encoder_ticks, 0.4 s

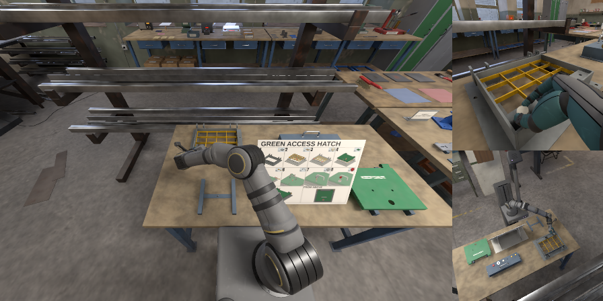R joints -21 59 35 80 77 -66 -3, 578 316 53, 62 34 -71, 50 -86 2, 6, tips 13 26 104, 13 53 105, 5 38 53. Torso joints 589. Base. Head 0 49. Camera 18 160 678, 66 0 -75, 0 -100 0
1809,2722,2449,2956,2920,1298,2018,6,13,26,104,13,53,105,5,38,53,589,0,0,2048,2048,2603

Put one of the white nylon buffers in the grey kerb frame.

1809,2722,2449,2955,2920,1298,2017,7,13,25,104,13,54,105,5,38,53,589,0,0,2048,2047,2602
